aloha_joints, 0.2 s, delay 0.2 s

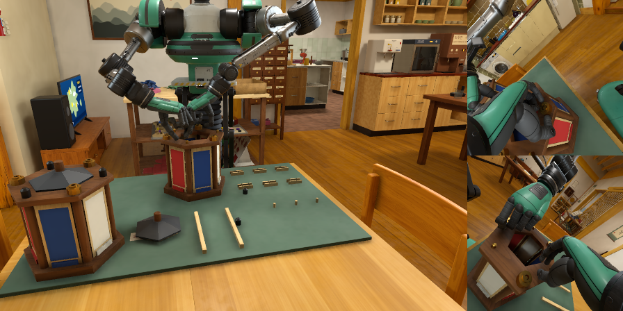R joints 50 21 -45 62 95 -81 -81, 502 -45 213, -4 24 -97, -20 95 25, 15, tips 15 32 124, 24 62 125, 6 62 125, -10 40 66, -21 39 60. L joints 97 34 -125 110 92 -23 -13, 368 -1 194, 1 1 -100, -14 99 1, 19, tips 17 -24 106, 17 -71 107, 7 -44 74, -10 -40 66, -22 -39 59. Torso joints 371. Base. Camera 1404 95 468, -94 2 -34, 2 100 0
[1.687, 0.598, -2.176, 1.913, 1.601, -0.393, -0.234, 0.20, 0.017, -0.024, 0.106, 0.017, -0.071, 0.107, 0.007, -0.044, 0.074, -0.010, -0.040, 0.066, -0.022, -0.039, 0.059, 0.868, 0.368, -0.782, 1.088, 1.650, -1.410, -1.408, 0.16, 0.015, 0.032, 0.124, 0.024, 0.062, 0.125, 0.006, 0.062, 0.125, -0.010, 0.040, 0.066, -0.021, 0.039, 0.060, 0.371, 0.000, 0.000, 0.000]

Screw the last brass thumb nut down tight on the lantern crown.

[1.441, 0.711, -1.932, 2.054, 0.821, -0.679, 0.687, 0.20, 0.017, -0.023, 0.107, 0.016, -0.072, 0.108, 0.007, -0.044, 0.073, -0.010, -0.040, 0.066, -0.021, -0.039, 0.059, 0.860, 0.360, -0.784, 1.056, 1.649, -1.407, -1.434, 0.33, 0.013, 0.016, 0.127, 0.024, 0.062, 0.126, 0.006, 0.062, 0.125, -0.010, 0.041, 0.066, -0.021, 0.039, 0.060, 0.370, 0.000, 0.000, 0.000]
